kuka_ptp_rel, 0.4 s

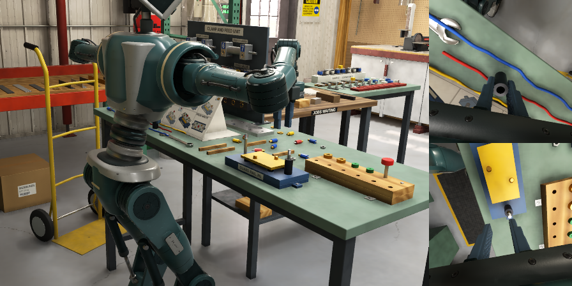R joints 91 94 -74 135 -78 102 -48, 276 -360 180, 0 -1 -100, 100 0 0, 31. L joints 92 98 -108 134 -102 79 -123, 270 379 36, 0 0 -100, -35 94 0, 22. Torso joints 420. Base. Camera -679 -1328 506, 57 77 -28, 81 -59 3

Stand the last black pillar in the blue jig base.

L: PTP_REL {A1 2.95, A2 -4.00, A3 5.97, A4 3.45, A5 6.01, A6 6.74, A7 6.56}
L: GRIP(0.0)
